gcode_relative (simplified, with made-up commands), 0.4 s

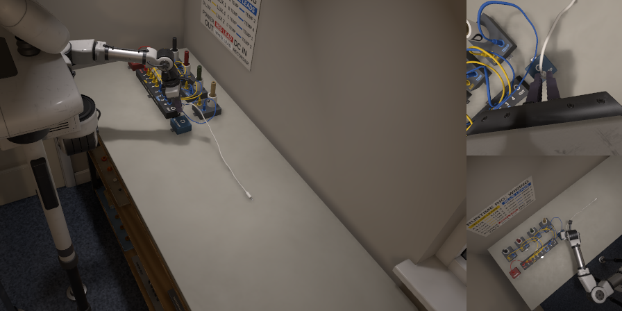R 677 205 967, 22 -12 -97, -48 -88 -1, 10. Base. Camera 81 -1036 2047, 42 59 -69, 86 -50 10

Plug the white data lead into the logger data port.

G91 G1 X-19.8 Y36.2 Z-3.9 A-5.3 B-9.5 C12.7 S0.5
